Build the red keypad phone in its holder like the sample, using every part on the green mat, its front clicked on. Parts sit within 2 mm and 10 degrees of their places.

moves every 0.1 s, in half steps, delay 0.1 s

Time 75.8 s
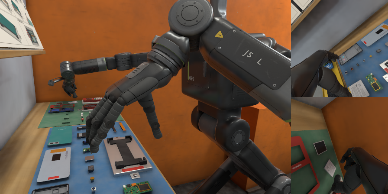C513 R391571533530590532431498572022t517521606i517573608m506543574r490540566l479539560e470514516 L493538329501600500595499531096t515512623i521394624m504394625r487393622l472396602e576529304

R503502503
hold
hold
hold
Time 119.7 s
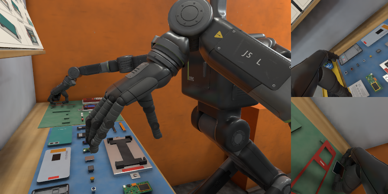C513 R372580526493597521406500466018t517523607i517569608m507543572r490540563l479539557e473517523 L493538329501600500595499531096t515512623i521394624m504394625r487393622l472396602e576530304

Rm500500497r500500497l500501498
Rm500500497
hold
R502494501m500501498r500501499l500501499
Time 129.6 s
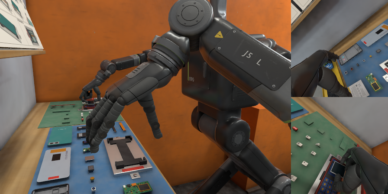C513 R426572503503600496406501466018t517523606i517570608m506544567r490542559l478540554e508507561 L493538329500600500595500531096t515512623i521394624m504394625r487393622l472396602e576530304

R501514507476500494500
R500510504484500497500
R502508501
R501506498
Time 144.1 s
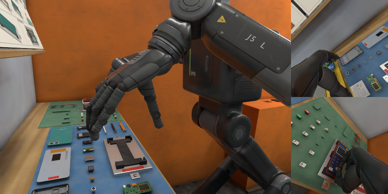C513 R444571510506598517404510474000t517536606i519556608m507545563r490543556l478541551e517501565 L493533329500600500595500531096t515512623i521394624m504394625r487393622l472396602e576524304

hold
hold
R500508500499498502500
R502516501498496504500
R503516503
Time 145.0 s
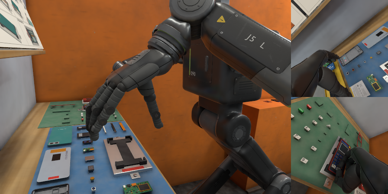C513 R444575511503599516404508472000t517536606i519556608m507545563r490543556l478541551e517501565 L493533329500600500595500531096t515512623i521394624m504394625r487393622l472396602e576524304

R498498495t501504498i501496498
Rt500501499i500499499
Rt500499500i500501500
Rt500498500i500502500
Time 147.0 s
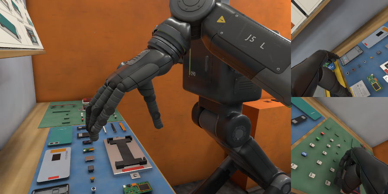C513 R448573488495600499404495471004t517533606i518561608m506543574r490540566l478539559e511503562 L493533329500600500595500531096t515512623i521394624m504394625r487393622l472396602e576524304

hold
hold
R500498500
R500500500
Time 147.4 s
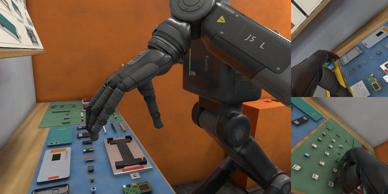C513 R448573488495600499404495471004t517533606i518561608m506543574r490540566l478539559e511503562 L493533329500600500595500531096t515512623i521394624m504394625r487393622l472396602e576524304

R498510499
R500520500
R500522500
R500518500
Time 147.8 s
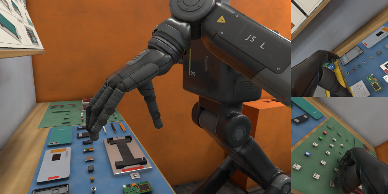C513 R448577488495600499404495471004t517533606i518561608m506543574r490540566l478539559e510504561 L493533329500600500595500531096t515512623i521394624m504394625r487393622l472396602e576524304

R500510500
hold
hold
R500498500t500503500i500497500
Rt500505500i500495500
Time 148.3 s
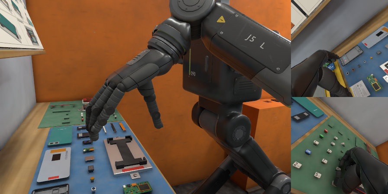C513 R448578488495600499404495471004t517533606i518561608m506543574r490540566l478539559e510504561 L493533329500600500595500531096t515512623i521394624m504394625r487393622l472396602e576524304

R500500500i500495500
Ri501494500
Rt500497500i500499499
Rt501499498i501497497m500500499r500500499
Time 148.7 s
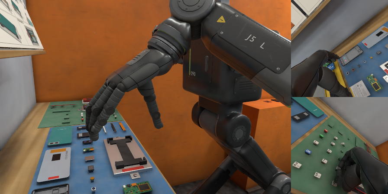C513 R448578488495600499404495471000t517537607i519556609m506543574r490540566l478539559e510504561 L493533329500600500595500531096t515512623i521394624m504394625r487393622l472396602e576524304

Rt501503497i501496496m500500497r500500497l501500497
Ri501495498
Rm500500497r500500497
Rm500500497r500500497l501501497
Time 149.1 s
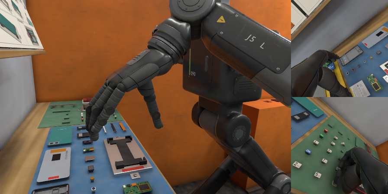C513 R448578488495600499404495471000t518535606i519555607m506543571r490540563l479539557e510504561 L493533329500600500595500531096t515512623i521394624m504394625r487393622l472396602e576524304

Rt500505498m500500497r500500497
Rm500500497r500500497l500501498
Rm500500497r500500497l500500498
hold
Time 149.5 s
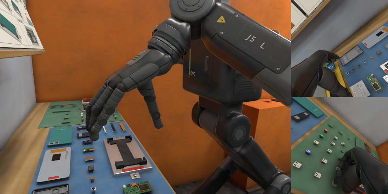C513 R448578488495600499404495471000t518535606i519555608m506543567r490540560l479540554e510504561 L493533329500600500595500531096t515512623i521394624m504394625r487393622l472396602e576524304

R500494500m501500497r500501498l500501498
R500488500
R499478502
R498470506503502497500m500501499r499501499l500501499
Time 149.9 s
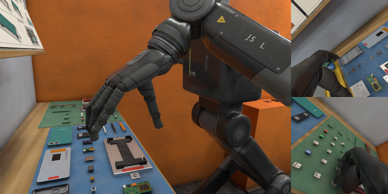C513 R448577488495600499404495471000t517535606i519555608m507543564r491541557l479541552e510503562 L493533329500600500595500531096t515512623i521394624m504394625r487393622l472396602e576524304

R495464522509502495500
R490462544511502494500
R485466565512502492500m500501499r500502499
R482480577515502491500
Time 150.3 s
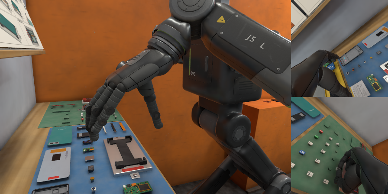C513 R447570494498600505404500472000t517535606i519555608m507544563r490542557l478542551e514501564 L493533329500600500595500531096t515512623i521394624m504394625r487393622l472396602e576524304

R481492579515502491500
R484504572512500492500
R487510555511500494500
R492516534508500497500
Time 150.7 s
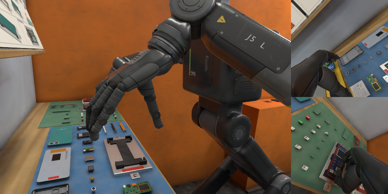C513 R444569510504599514404508473000t517535606i519555608m507545563r490543556l478542551e518500565 L493533329500600500595500531096t515512623i521394624m504394625r487393622l472396602e576524304

R497514518505502498500
R499508506
hold
hold
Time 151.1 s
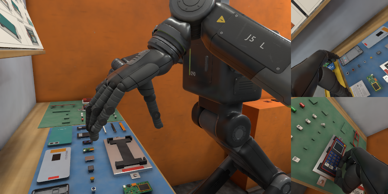C513 R443571514506598517404510475000t517535606i519555608m507545563r490543556l478542551e518501565 L493533329500600500595500531096t515512623i521394624m504394625r487393622l472396602e576524304

hold
R500508500500500504500
R502516501501502507500
R502516501502502505500
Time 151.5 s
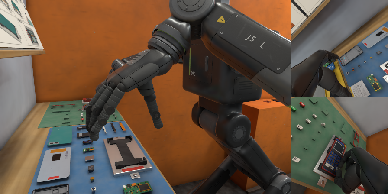C513 R443573514504598517404508475000t517535606i519555608m507545563r490543556l478542551e518501565 L493533329500600500595500531096t515512623i521394624m504394625r487393622l472396602e576524304

R500510500
hold
hold
R499498497
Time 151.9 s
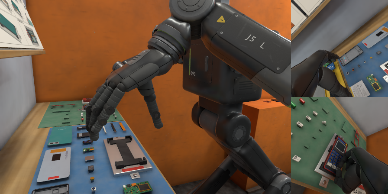C513 R443575514503598518403507475000t517535606i519555608m507545563r490543556l478542551e518501565 L493533329500600500595500531096t515512623i521394624m504394625r487393622l472396602e576524304

R500498496t501503499
Rt500501499i500499499
Rt500499500i500501500
Rt500499500i500502500
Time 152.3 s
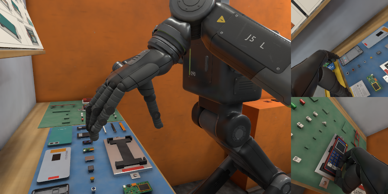C513 R443575514503598518403507475000t518535606i519555608m507545563r490543556l478542551e518501565 L493533329500600500595500531096t515512623i521394624m504394625r487393622l472396602e576524304

hold
Rt500501500i500503500m500499505r500500503l500499501
Ri499502500m500498507r500499504l501498505
Rm500498508r500498507l500499504
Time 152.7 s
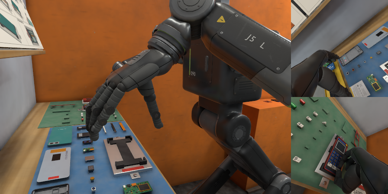C513 R443575514503598518403507475001t518535606i519558608m507544567r490543558l478540553e518501565 L493533329500600500595500531096t515512623i521394624m504394625r487393622l472396602e576524304

R498494499m499500506r500499504l500499503
R500486500r500500503l501498503
R501478494t500498500i500502500r500500502l501498503
R504474485497500501500m500500502
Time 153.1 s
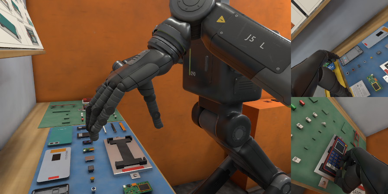C513 R443573514503598518403507475001t518535606i518559608m506543573r490542564l479538557e518501565 L493533329500600500595500531096t515512623i521394624m504394625r487393622l472396602e576524304

R508472466493498501500r500500502l500500501
R515474445490498502500r500499501l500501501
R520480428489498504500r500499501
R523488416489498506500r500499501l500501501
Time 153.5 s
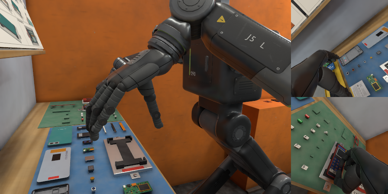C513 R445568503500599512404503474003t517534606i518560608m506543574r490541565l479539559e516501565 L493533329500600500595500531096t515512623i521394624m504394625r487393622l472396602e576524304

R525496413489498506500
R524502410488498503500
R521510415488498503500
R520518428489498504500
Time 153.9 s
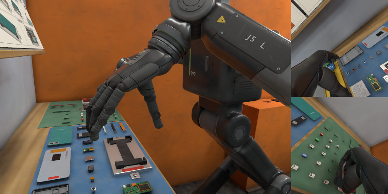C513 R450568485497600504404498473003t517534606i518560608m506543574r490540566l479539559e508504560 L493533329500600500595500531096t515512623i521394624m504394625r487393622l472396602e576524304

R517524446492498503500
R510524467493498501500
R504518485
R502508496497500501500
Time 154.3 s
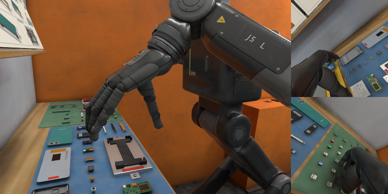C513 R452573477495600499404495472003t518533606i518560608m506543574r490540566l479539559e503507557 L493533329500600500595500531096t515512623i521394624m504394625r487393622l472396602e576524304

hold
hold
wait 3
R499500502
hold
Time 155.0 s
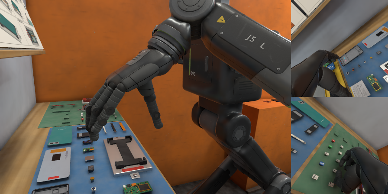C513 R452573477495600498404495472003t518533606i518560608m506543574r490540566l479539559e503507557 L493533329500600500595500531096t515512623i521394624m504394625r487393622l472396602e576524304

hold
R500498500
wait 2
R500510500e496498498
R500520500e493500495
R498524499
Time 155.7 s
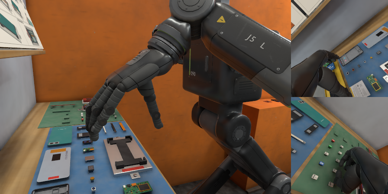C513 R452575477495600498404495472003t518533606i518560608m506543574r490540566l479539559e503507557 L493533329500600500595500531096t515512623i521394624m504394625r487393622l472396602e576524304

R498518499
R500510500
hold
hold
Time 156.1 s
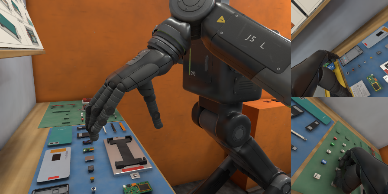C513 R452578477495600498404495472003t518533606i518560608m506543574r490540566l479539559e502507556 L493533329500600500595500531096t515512623i521394624m504394625r487393622l472396602e577524305

Rt500502500i500497500
Rt500505500i500495500
R500500500i500495500
Ri501495500
Rt500498500i500499499
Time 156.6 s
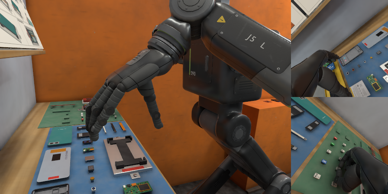C513 R452578477495600498404495472000t517537606i518557609m506543574r490540566l479539559e502507556 L493533329500600500595500531096t515512623i521394624m504394625r487393622l472396602e577524305

Rt501500498i501497497m500500499r500500499l500500499
Rt501503498i501496497m500500497r500500497l501500497
Rt500503498
Rt500504498i500496498m500500497r500500497l501501497
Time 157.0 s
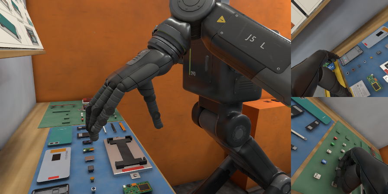C513 R452578477495600498404495472000t518536606i519555607m506543572r490540564l479539557e502507556 L493533329500600500595500531096t515512623i521394624m504394625r487393622l472396602e577524305

Rm500500497r500500497
Rm500500497r500500497l500500498
Rm500500497r500500497l500500498
R502494501
